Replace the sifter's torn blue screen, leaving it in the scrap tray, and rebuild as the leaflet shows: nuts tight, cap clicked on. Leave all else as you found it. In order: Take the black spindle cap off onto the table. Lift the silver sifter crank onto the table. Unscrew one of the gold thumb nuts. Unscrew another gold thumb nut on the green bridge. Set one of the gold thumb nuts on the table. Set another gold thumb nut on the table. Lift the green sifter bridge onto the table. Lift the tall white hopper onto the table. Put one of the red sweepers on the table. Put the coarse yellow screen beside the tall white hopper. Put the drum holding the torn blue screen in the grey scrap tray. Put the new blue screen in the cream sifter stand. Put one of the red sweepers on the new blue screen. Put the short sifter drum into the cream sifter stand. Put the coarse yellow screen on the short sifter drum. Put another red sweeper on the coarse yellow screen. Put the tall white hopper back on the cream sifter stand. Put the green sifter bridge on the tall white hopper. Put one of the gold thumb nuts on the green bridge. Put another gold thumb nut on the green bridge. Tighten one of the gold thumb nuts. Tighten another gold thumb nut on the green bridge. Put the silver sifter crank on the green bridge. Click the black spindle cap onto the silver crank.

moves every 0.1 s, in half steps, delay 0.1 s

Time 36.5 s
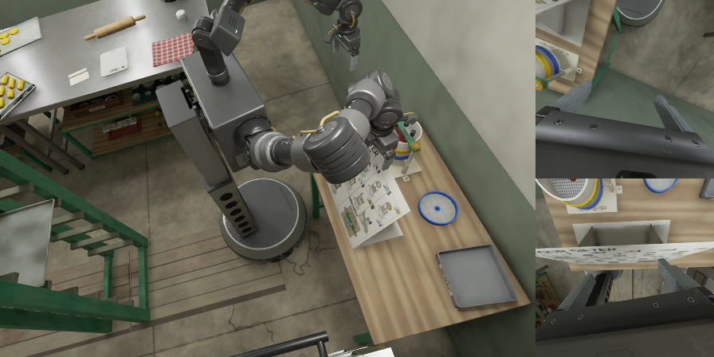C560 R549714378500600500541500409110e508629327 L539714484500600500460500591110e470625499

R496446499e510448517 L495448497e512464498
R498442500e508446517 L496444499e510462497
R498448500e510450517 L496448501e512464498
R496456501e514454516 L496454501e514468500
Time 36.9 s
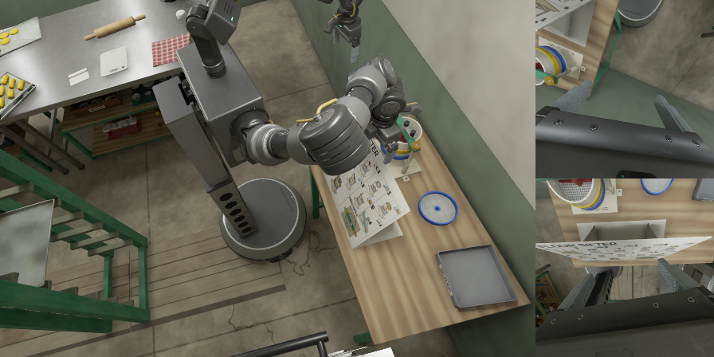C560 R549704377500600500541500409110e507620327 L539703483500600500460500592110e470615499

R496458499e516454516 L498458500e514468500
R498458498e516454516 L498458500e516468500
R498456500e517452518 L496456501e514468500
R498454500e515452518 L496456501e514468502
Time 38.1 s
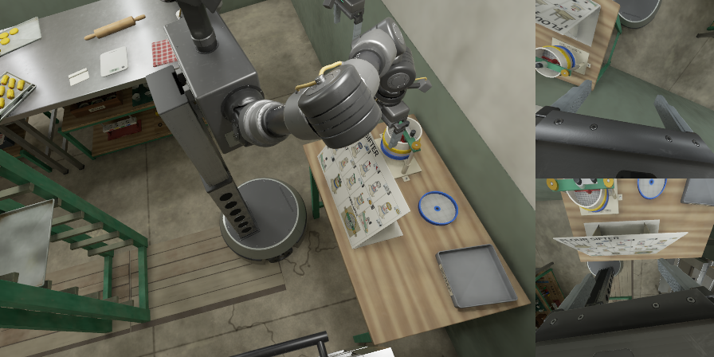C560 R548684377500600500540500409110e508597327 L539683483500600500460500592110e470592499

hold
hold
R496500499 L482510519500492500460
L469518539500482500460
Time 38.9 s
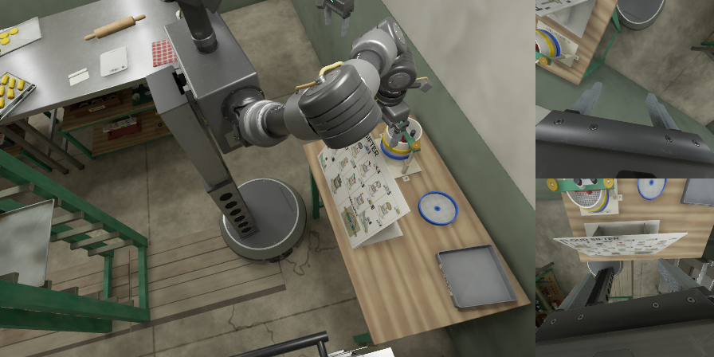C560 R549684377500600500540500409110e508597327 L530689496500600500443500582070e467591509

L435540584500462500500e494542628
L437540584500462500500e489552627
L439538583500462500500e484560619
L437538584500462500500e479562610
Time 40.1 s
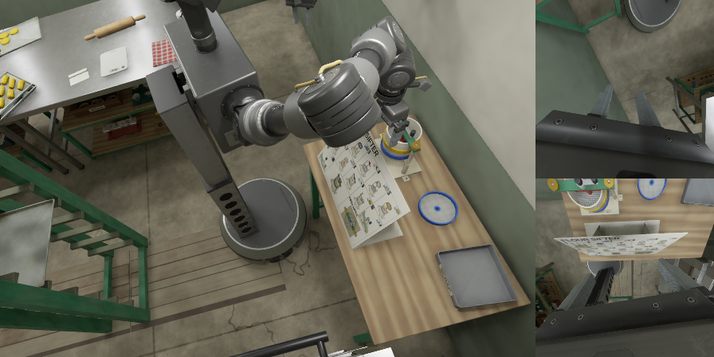C560 R549684378500600500540500409110e508597327 L503706534500600500407500537040e450611561

hold
hold
hold
hold
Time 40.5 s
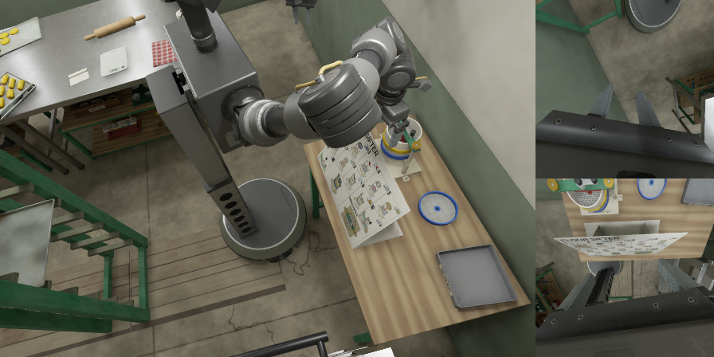C560 R549684378500600500540500409110e508597327 L503706533500600500407500536040e450611561

L495502497
hold
hold
hold
hold
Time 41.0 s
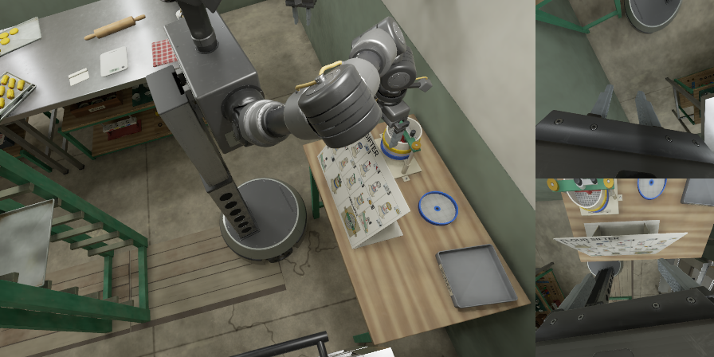C560 R549684377500600500540500409110e508597327 L503706533500600500407500536040e450611561

B500500497
B500500491
B500500484
B500500478
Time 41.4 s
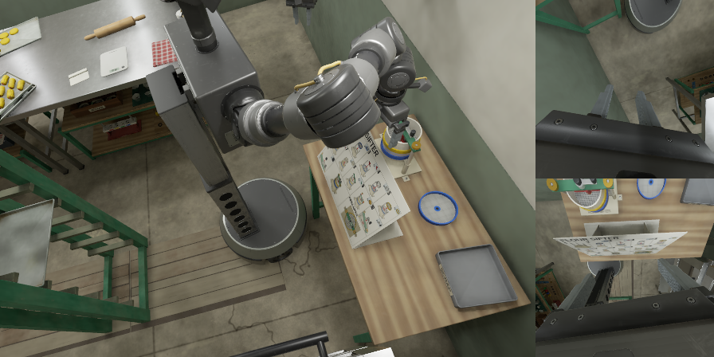C560 R548683377500600500540500408110e507597326 L504706533500600500407500537040e451611561

R497502494 L497500494 B500500471
B500500466
B500500461
R495500497 L497500497 B500500456
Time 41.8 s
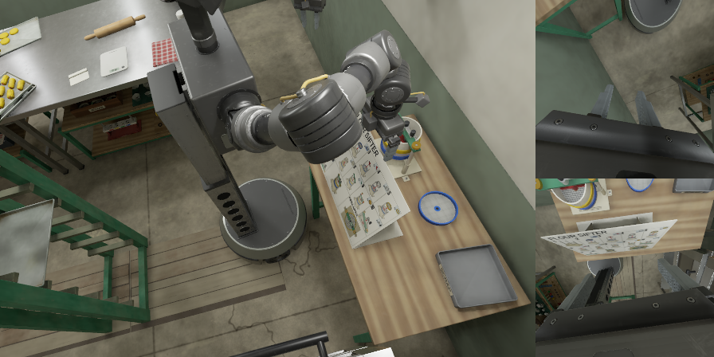C560 R543684366500600500532500405110e498597319 L512706525500600500411500545040e462611558

B501500451
B501500446
L499502496502502499500 B501500441
R497502497 B501500436
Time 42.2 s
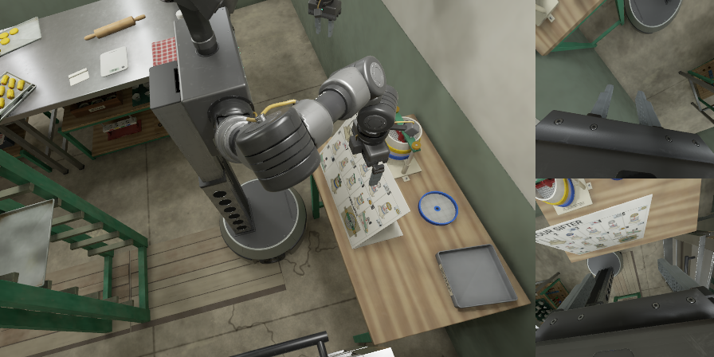C560 R533683349500600500518500402110e482597308 L525706511500600500418500557040e480611550

B500500432
B500500428
B500500424
R494500499 B500500421
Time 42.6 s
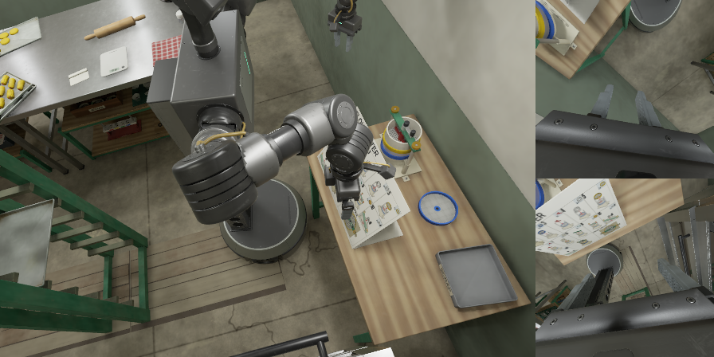C560 R515684327500600500498500400110e457597298 L540706487500600500432500573040e503611535

B500500420
B500500417
R494502500 L496500498 B500500415
L496500499 B500500414
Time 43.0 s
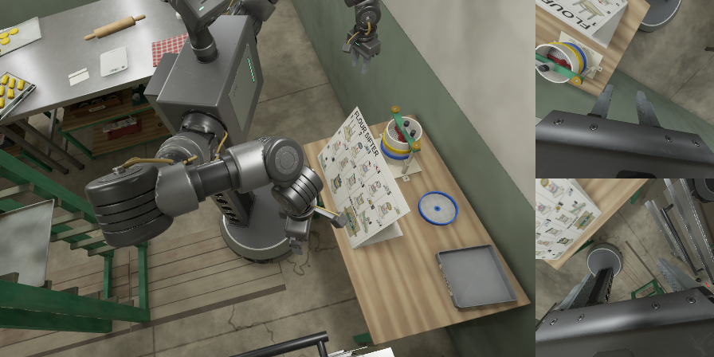C560 R488683307500600500474500403110e424597293 L550706457500600500451500587040e527611511

L496500499 B500500413
B500500412
B500500412
B500500412
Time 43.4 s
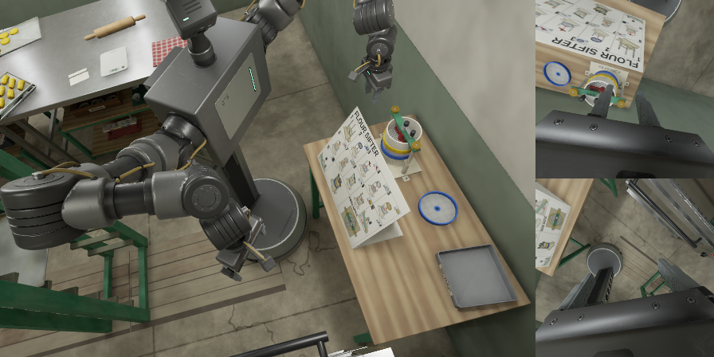C560 R455684293500600500451500413110e390597296 L553706422500600500475500597040e544611481

B500500415
B498500413
B499500417
B501500419
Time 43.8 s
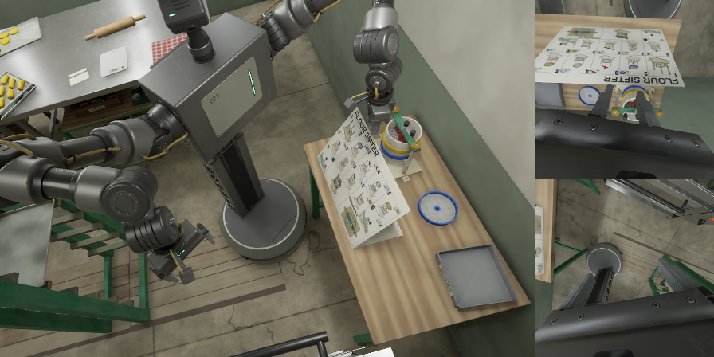C560 R421681293500600499430499428110e358599306 L548706393500600499500501600040e553611444

B501500423
B501500425
R501492512 B500500430
L504498518 B500500434
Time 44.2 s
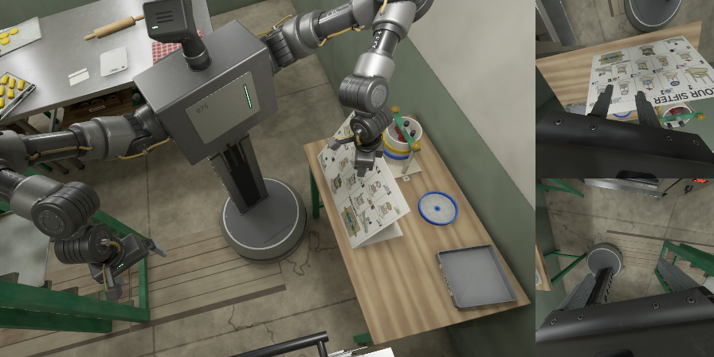C560 R387685290500600501416501446110e331600322 L534706358501600501523499597040e552611411

B499500439
B500500443
B500500449
B501500453
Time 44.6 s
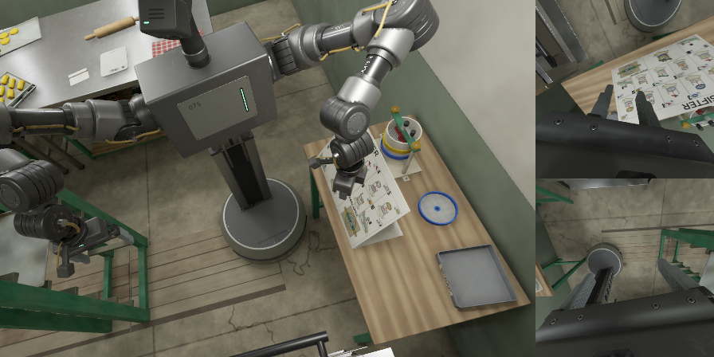C560 R364683302500600500407500463110e313599341 L521706341500600499540501591040e547611387

R498500500 L498500502 B500500459
B500500464
L504500505 B500500471
B500500477
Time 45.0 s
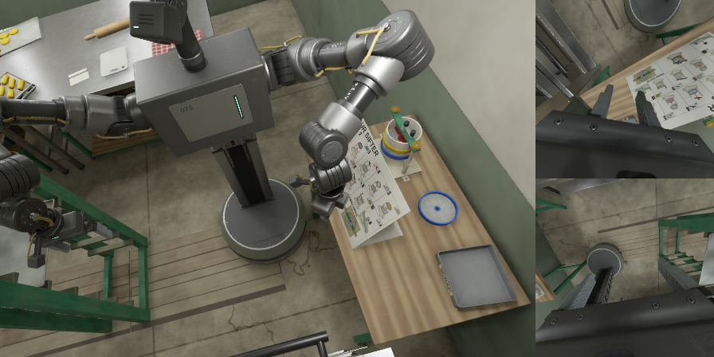C560 R348683309500600500403500475110e303599354 L509706328500600500552500586040e541611371

R497504492 B500500483
R497504492 B500500489
L497502499 B500500495
hold
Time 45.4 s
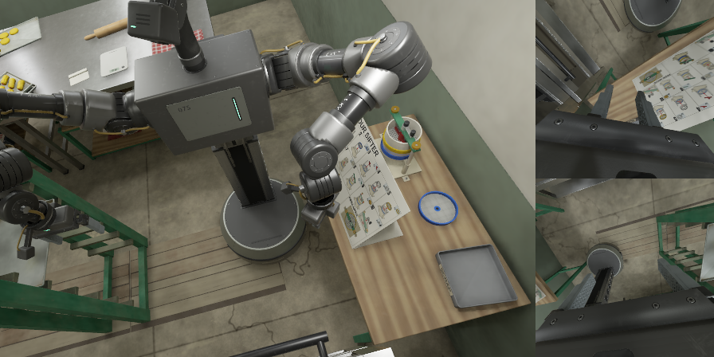C560 R342684312500600500402500480110e299599361 L503706323500600500556500583040e537611365

hold
hold
hold
hold
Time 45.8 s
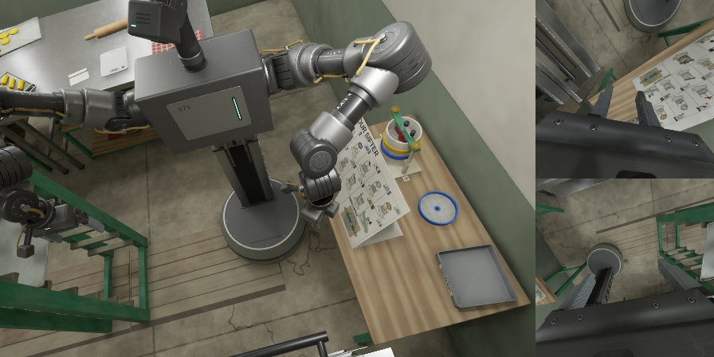C560 R342683313500600500402500480110e299599361 L504706324500600499557500583040e537611364

L495500498500498500500
hold
hold
L500502500
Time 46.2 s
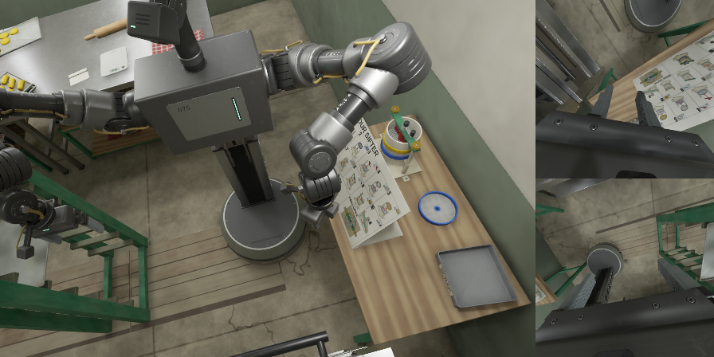C560 R342683313500600500402500480110e299599361 L503706323500600499556500583040e537611365

hold
R493504498499500498460 L496502500
R479504501497502493460
R463506503494506483460
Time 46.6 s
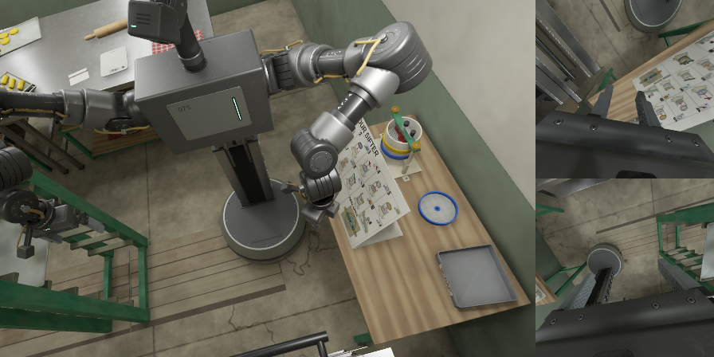C560 R342683313500600500402500480110e299599361 L504706324500600499556500583040e538611365

R451512506491508471500
R447522507490508463460
R455532506489506459460
R468538501489502459470
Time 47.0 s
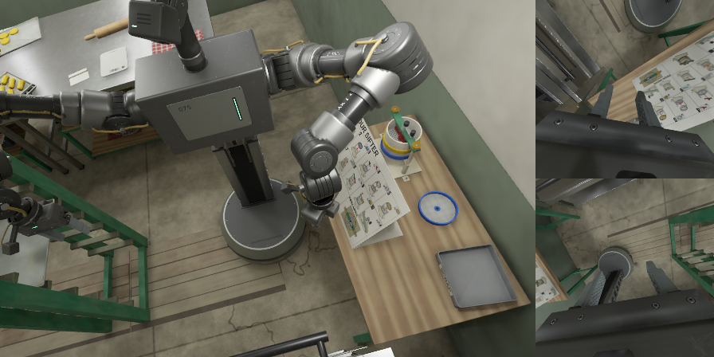C560 R335685314517598495403516484066e284612370 L503706324500600499556500583040e538611365

R487542499492498460500
R499544498492496462500e455614521
R520550497492490460500e471590519
R541552491491486459500e482562515
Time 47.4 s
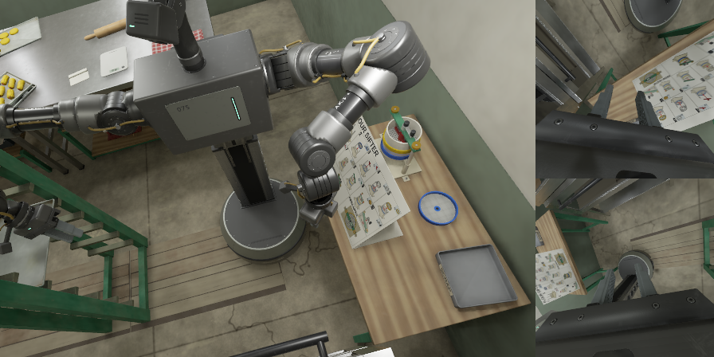C560 R331693315543589489411541482036e269640377 L503706324500600499556500583040e538611365

R557548487489482459500e492546501
R568546487490478461500
R582542486488474462500
R596536483488470462500
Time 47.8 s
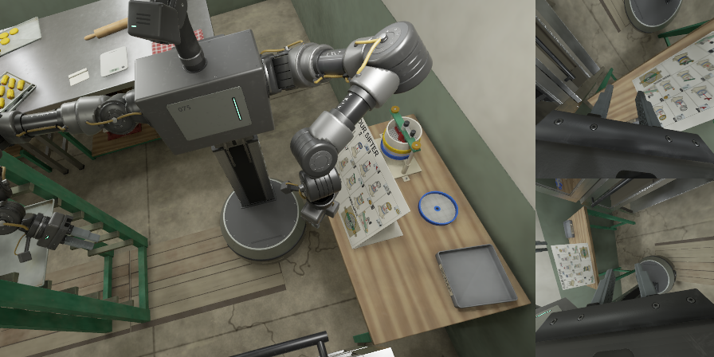C560 R343702312567574490428561469036e267651378 L504706324500600499556501583040e538611365

R611526484485468465500
R623518486484464468500
R634508493481460473500e566644384
R647498499480456475500e591628366
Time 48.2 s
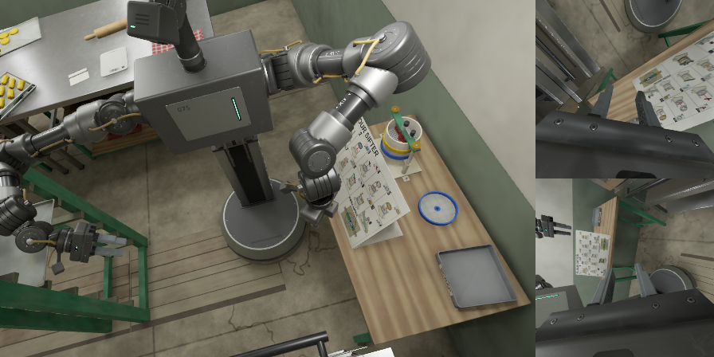C560 R364707309583555500453572449036e270672365 L503706324500600499556500583040e538611365

R650490506478454481500e606590360
R649486515475452486500e622566358
R646482525471448490500e636540360
R641482535468448495500
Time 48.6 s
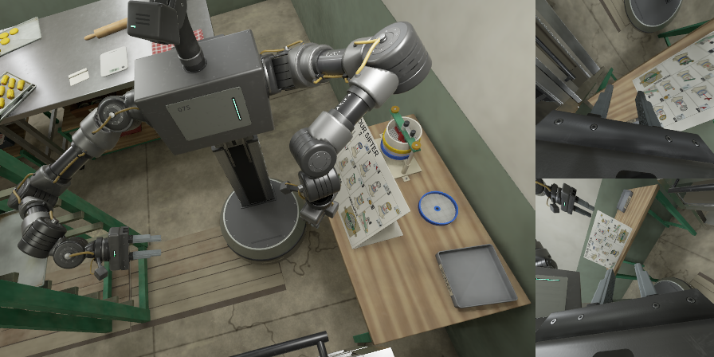C560 R393705310587544520482567428036e287691342 L503706324500600499556500583040e538611365

R632484545467446502500
R624486552462446508500e661452376
R610490555457444512500e654414391
R593498555455446517500e652380405
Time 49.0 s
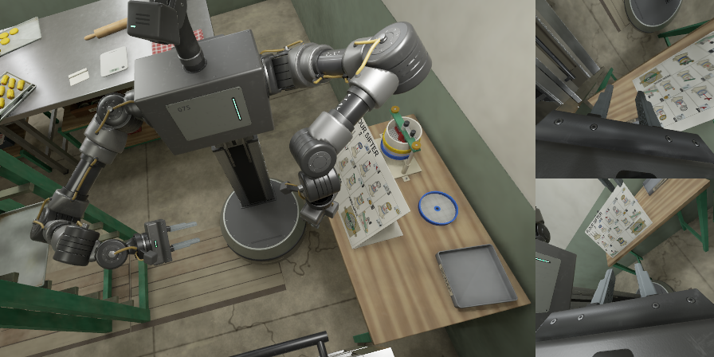C560 R420701319576551540512549414036e312690319 L503706324500600499556500583040e538611365

R571506548455450521500e646368428
R553514540454454526500e648362445
R536518529451456529500e650350468
R523520517450458531500e651346488
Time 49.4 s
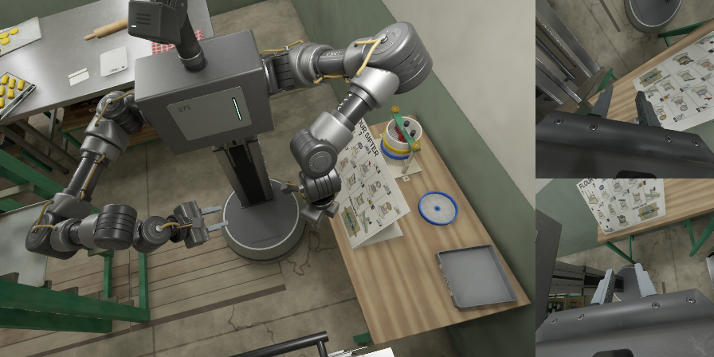C560 R436701329553573544539525411036e335667305 L503706324500600500556500583040e537611365

R511520502449460534500e650346508
R501518491451464535500e644356525
R491514482455470534500e634370540
R485508476459476532500e623386548
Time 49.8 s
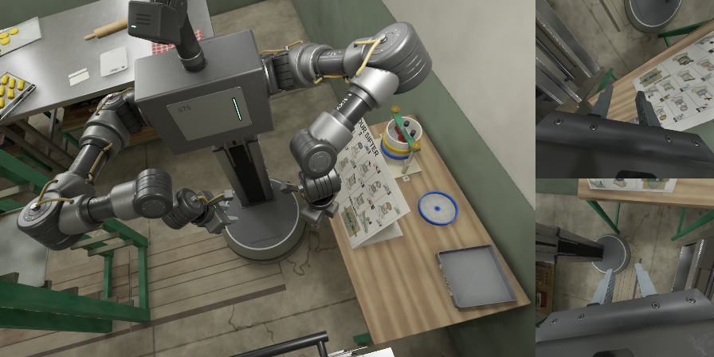C560 R440705330523594526559507420036e357639306 L503706324500600500556500583040e537611365

R481504473465482526500e608410549
R482500475472486521500e592430547
R485500482481490513500e573454537
Re553476523
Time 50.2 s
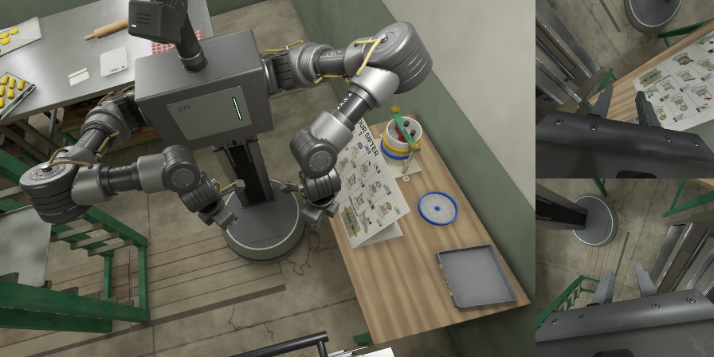C560 R438706325503600504569501428036e371621314 L503706324500600499556500583040e537611365

hold
hold
hold
R497502499
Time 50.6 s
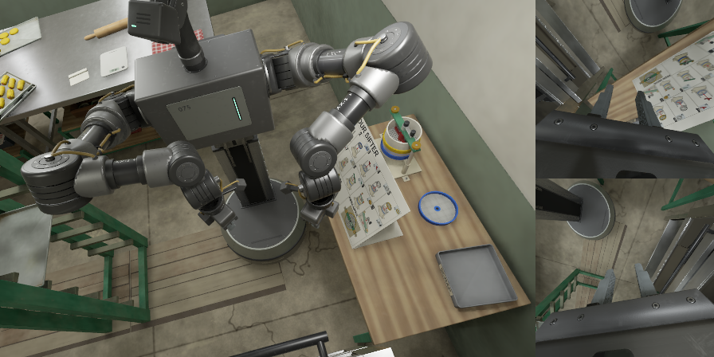C560 R437706324500600500570500429036e373618315 L503706324500600499556500583040e537611365

R496504500
hold
hold
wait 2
B501500501
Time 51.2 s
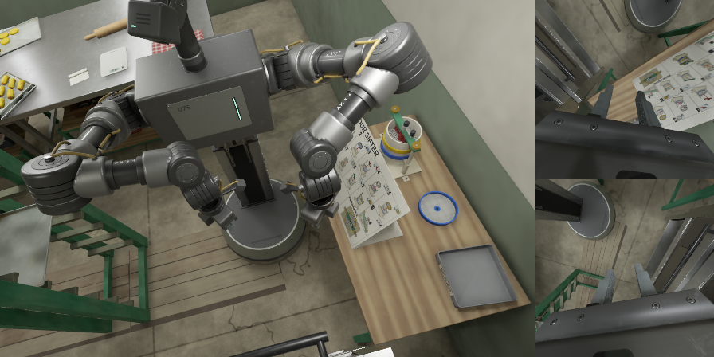C560 R437706324500600500570500429036e373619315 L503706324500600499556500583040e537611365

B502500502
B503500504
B504500506
B506500508
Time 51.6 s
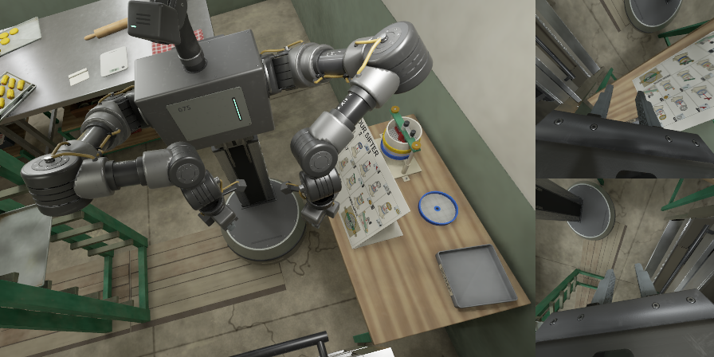C560 R437706324500600500571500429036e374619314 L504706324500600499555500583040e538611365

B507500510
B507500511
B508500512
B509500512
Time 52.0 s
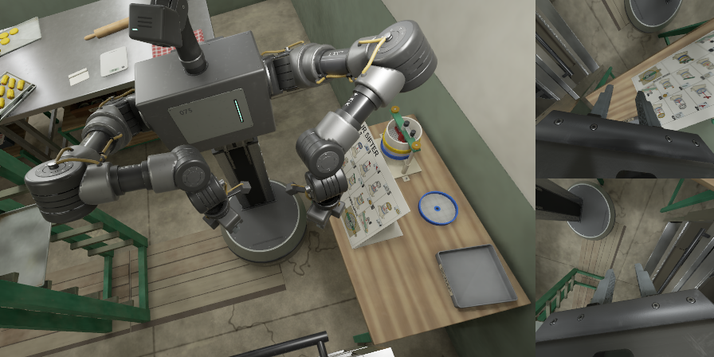C560 R441706322500600500573500431036e377619310 L507706323500600499553500585040e540611365

B510500513
B510500514
B511500515
B511500515
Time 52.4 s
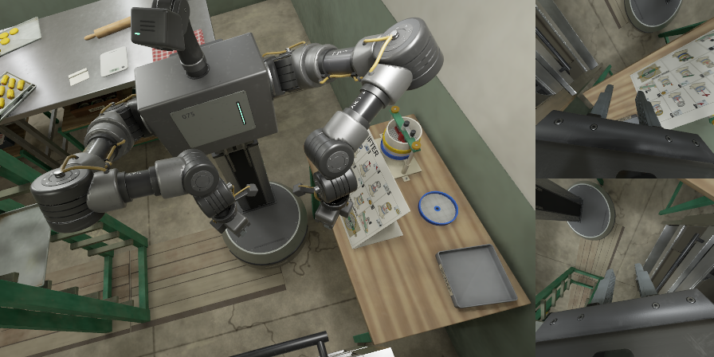C560 R446706319500600500575500434036e383619305 L512706323500600499550500587040e543611366

B511500515
B511500515
B510500514
B510500513
